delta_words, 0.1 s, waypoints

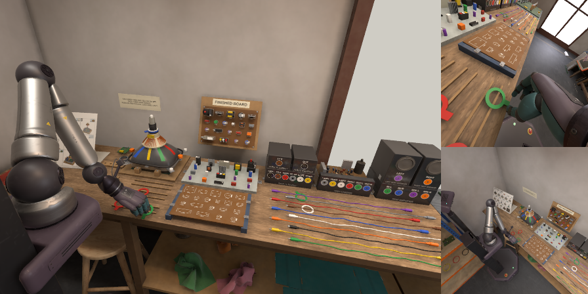R -296 663 703, 4 98 20, 98 0 -20, 12, tips 15 27 124, 15 66 125, 6 43 74, -10 40 66, -22 39 59. Base. Camera 708, 1 46 89, 100 -3 0

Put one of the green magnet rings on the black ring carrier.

R right 1 down 14 away 2 tipaway 0 close 1t500500500i500500500m500500500r500500500l500500500 B500500500
